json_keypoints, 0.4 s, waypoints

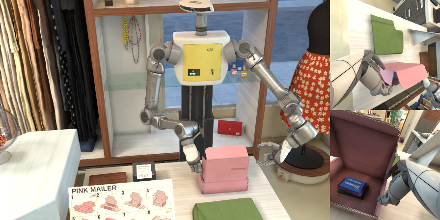R 511 -42 92, -1 34 -94, 100 -1 -1, 37, tips 13 15 134, 16 89 135, 6 47 80, -11 43 72. L 578 225 228, -54 -79 -29, -61 13 78, 37, tips 13 -14 134, 16 -88 135, 7 -47 81, -11 -44 71. Base. Camera 1850 -230 1118, -89 1 -45, 2 100 -3
{"right": {"points": [512.6, -82.1, 205.1, 483.0, -41.2, 92.5, 540.0, -41.9, 91.7], "thumb": [12.7, 14.6, 133.8], "index": [16.1, 88.7, 135.5], "middle": [6.5, 47.0, 79.9], "ring": [-10.6, 43.0, 71.5]}, "left": {"points": [642.6, 319.6, 263.2, 560.3, 228.6, 250.7, 595.1, 221.2, 206.0], "thumb": [12.7, -14.2, 133.5], "index": [16.2, -87.9, 135.2], "middle": [6.7, -47.1, 80.6], "ring": [-10.7, -43.5, 71.3]}, "base": [0.0, 0.0, 0.000]}

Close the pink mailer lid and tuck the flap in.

{"right": {"points": [513.0, -82.4, 191.4, 488.9, -41.9, 79.0, 531.1, -42.2, 77.8], "thumb": [13.7, 20.6, 132.9], "index": [16.0, 86.1, 135.6], "middle": [6.5, 47.1, 79.4], "ring": [-10.6, 43.0, 71.6]}, "left": {"points": [646.9, 298.4, 273.4, 564.0, 207.5, 264.2, 597.1, 200.1, 217.9], "thumb": [12.6, -14.3, 133.5], "index": [16.1, -87.6, 135.2], "middle": [6.7, -47.0, 80.9], "ring": [-10.7, -43.1, 71.4]}}
